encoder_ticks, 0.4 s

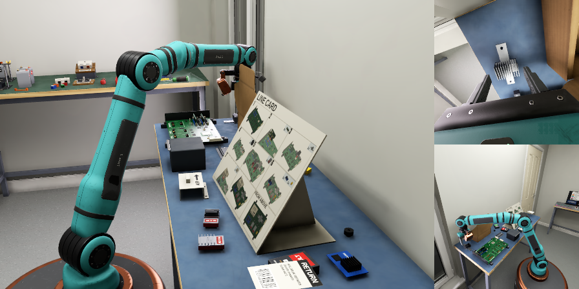R joints -52 22 74 3 87 -137, 543 649 923, -9 -1 -100, 17 -99 0, 70. Base. Camera 571 -1151 1422, -7 94 -35, 100 6 -2
1451,2304,2895,2087,3032,484,70,0,0,2048

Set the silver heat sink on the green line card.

1451,2306,2913,2087,3014,477,70,0,0,2048
